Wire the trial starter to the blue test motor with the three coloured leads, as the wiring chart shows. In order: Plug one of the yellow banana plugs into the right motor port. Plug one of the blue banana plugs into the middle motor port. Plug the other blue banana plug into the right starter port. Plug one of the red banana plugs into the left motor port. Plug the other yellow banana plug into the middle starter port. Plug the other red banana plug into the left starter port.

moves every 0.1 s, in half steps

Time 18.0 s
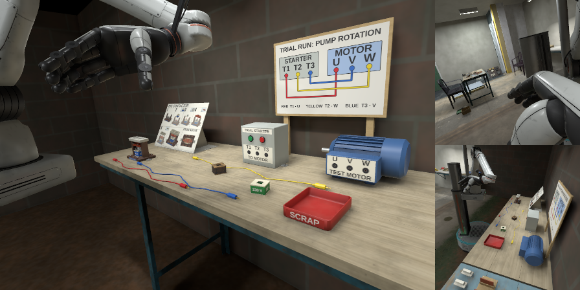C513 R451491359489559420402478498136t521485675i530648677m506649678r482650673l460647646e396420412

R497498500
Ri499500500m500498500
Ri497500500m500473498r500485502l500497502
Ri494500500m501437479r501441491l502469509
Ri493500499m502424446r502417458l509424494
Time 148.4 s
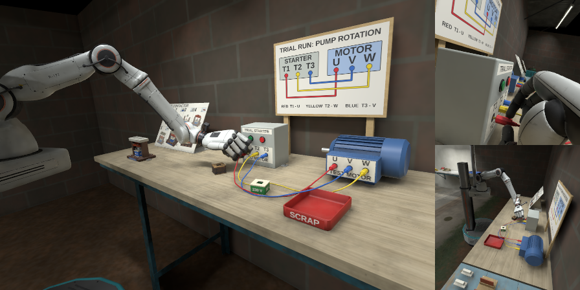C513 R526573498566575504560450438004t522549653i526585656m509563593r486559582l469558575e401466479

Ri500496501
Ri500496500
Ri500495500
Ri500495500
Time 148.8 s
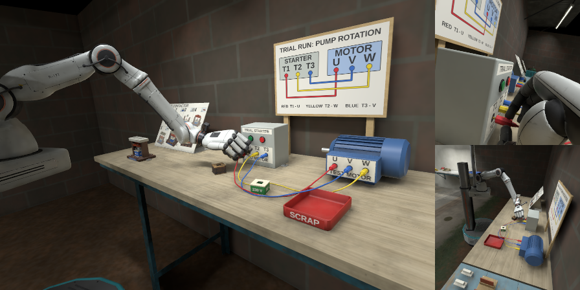C513 R526573498566575504560450438003t524547655i526580657m509562605r486557594l470556585e401466479

Rt501505499i501496498m499500500r500500499l500500499
R497498500t501513495i502491494m500500496r500501496l500500497
Rt502520491i503484489m500499495r500500496l501500496
Rt502519490i503483489m500500495r500500496l501501496
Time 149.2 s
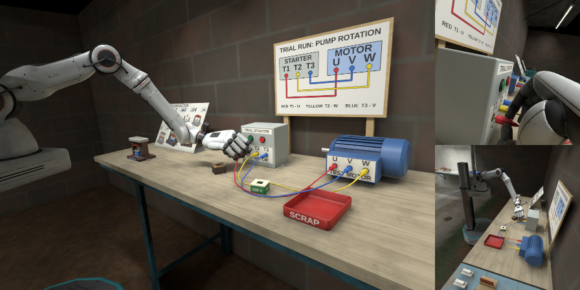C513 R526573498566575504560450438000t524550654i526579656m509562602r486557591l470556582e401467479

Rt503519491i504482489m500500495r500500496l501501496
Rm500500496r500501496
Rm500500496r500501496l500501497
R499496502m500500496r500501496l500501497
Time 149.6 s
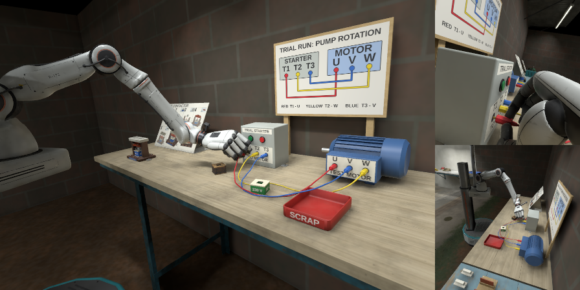C513 R526574498566575504560450438000t525551654i526579656m509562595r486558585l470558577e401467479

R500496503m500500496r500501496l500501497
R502496504m500500496r500501496l500501497
R504496508
R508496512m500502498r499502498l500501498
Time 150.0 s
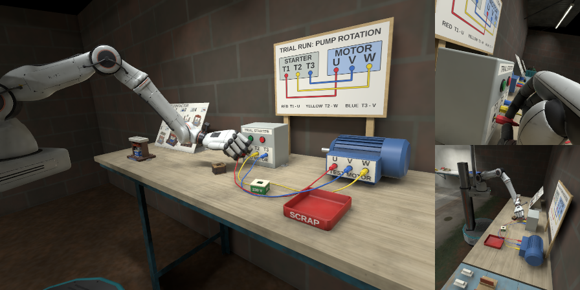C513 R527574498566575504560450438000t524551653i526579656m509562591r486559581l469559573e401467479

R512494514
R510494516
R510494516t504518492i504482490m500501499r500502499
hold
hold
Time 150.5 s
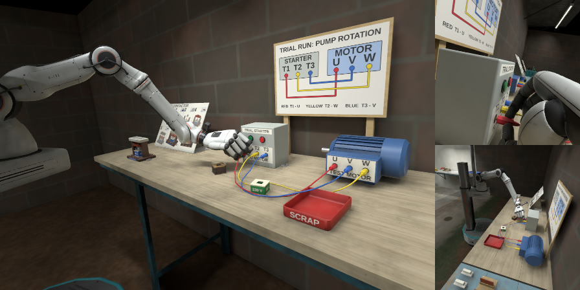C513 R527573499566575504560450437000t522552653i526579656m509564589r486561579l469559572e402468479

R508496512
R504496508t502508497i502491496
R498496503t500499500i500499500
R498496503i500501500
R499496502t500499499
